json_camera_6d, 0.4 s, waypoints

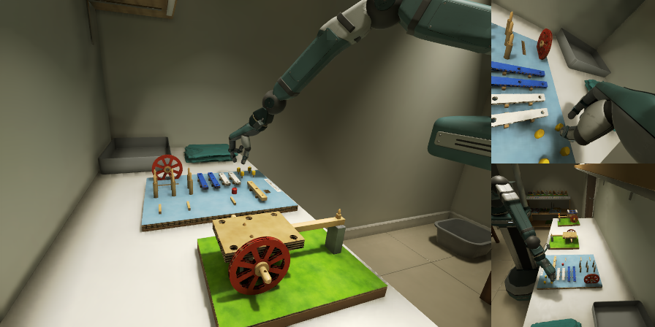R -24 -13 874, -4 95 30, -86 -19 47, 9, tips 15 29 125, 15 63 126, 6 44 74. Base. Camera 326, 5 -95 -30
{"arm": {"position": [-0.024, -0.013, 0.874], "rotation": [-0.501, 0.242, -0.831, -0.864, -0.187, 0.467], "gripper": 0.009, "thumb": [0.015, 0.029, 0.125], "index": [0.015, 0.063, 0.126], "middle": [0.006, 0.044, 0.074]}, "base": [0.000, 0.000, 0.000]}

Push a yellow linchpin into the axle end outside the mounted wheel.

{"arm": {"position": [-0.025, 0.015, 0.883], "rotation": [-0.500, 0.241, -0.831, -0.865, -0.187, 0.466], "gripper": 0.009, "thumb": [0.015, 0.030, 0.125], "index": [0.015, 0.063, 0.126], "middle": [0.006, 0.044, 0.074]}, "base": [0.000, 0.000, 0.000]}
